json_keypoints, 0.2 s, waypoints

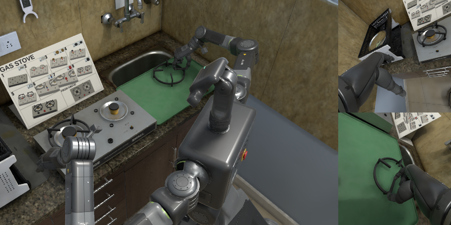R 398 -616 880, 0 0 -100, 80 60 0, 30, tips 15 15 124, 16 78 125, 6 43 71, -10 40 63, -21 39 56. L 394 307 1112, 0 0 -100, -100 0 0, 96, tips 15 12 123, 21 -106 124, 4 -106 125, -13 -107 122, -28 -104 102. Base. Camera -129 724 2039, 27 -63 -72, -89 -45 6
{"right": {"points": [397.4, -615.6, 1000.1, 377.8, -631.0, 880.0, 418.1, -600.6, 880.1], "thumb": [15.1, 15.1, 124.4], "index": [15.5, 77.8, 125.4], "middle": [6.3, 43.5, 71.0], "ring": [-9.6, 40.0, 63.0], "little": [-20.7, 38.9, 56.5]}, "left": {"points": [393.9, 307.4, 1231.6, 335.8, 307.3, 1111.7, 451.8, 307.4, 1111.5], "thumb": [15.1, 12.0, 123.1], "index": [21.1, -105.7, 124.2], "middle": [4.0, -106.2, 125.3], "ring": [-12.5, -106.9, 121.5], "little": [-28.1, -104.4, 102.2]}, "base": [0.0, 0.0, 0.000]}

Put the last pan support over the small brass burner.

{"right": {"points": [397.4, -615.7, 1006.1, 383.4, -626.8, 886.0, 412.5, -604.8, 886.1], "thumb": [18.0, 46.6, 116.8], "index": [19.1, 45.7, 116.3], "middle": [6.3, 43.5, 66.8], "ring": [-9.6, 40.2, 59.0], "little": [-20.6, 39.6, 53.0]}, "left": {"points": [393.7, 307.8, 1231.6, 335.5, 307.6, 1111.7, 451.5, 307.7, 1111.5]}, "base": [0.3, 0.7, 0.001]}
